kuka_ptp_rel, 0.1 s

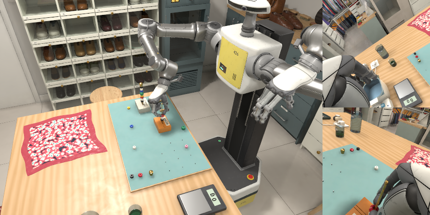R joints 88 41 -79 108 -120 56 -92, 555 78 86, -9 33 -94, 97 25 0, 3, tips 17 37 123, 19 64 124, 7 47 73, -11 45 64. L joints -24 97 74 112 103 -99 26, 398 546 416, 0 0 -100, -100 0 0, 104, tips 9 10 133, 25 -112 135, 6 -113 135, -11 -113 131. Torso joints 686. Base. Camera 933 949 888, -31 -72 -62, -92 40 -1

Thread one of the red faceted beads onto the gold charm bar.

R: GRIP(0.0)
R: SET_thumb({thumb_x -0.5, thumb_y -1.0, thumb_z 0.1})
R: SET_index({index_x -0.3, index_y 1.5, index_z 0.8})
